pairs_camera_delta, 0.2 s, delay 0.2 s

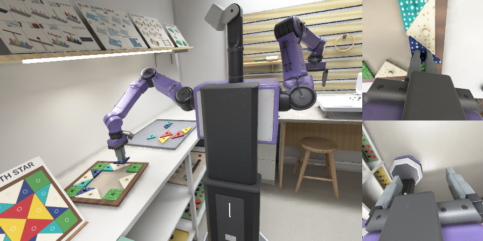R 730 -201 1112, 11 94 32, 91 4 -41, 94. L -316 201 1063, 11 94 32, 48 -33 81, 13. Base. Camera 564, -11 -94 -32

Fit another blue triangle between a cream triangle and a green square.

R: position x=+0 y=+0 z=+0 | L: position x=+2 y=+22 z=-14 rotation rx=-0.2 ry=-0.7 rz=-0.2 grip=-12 | base forward=+0 left=+0 turn_left=+0.0
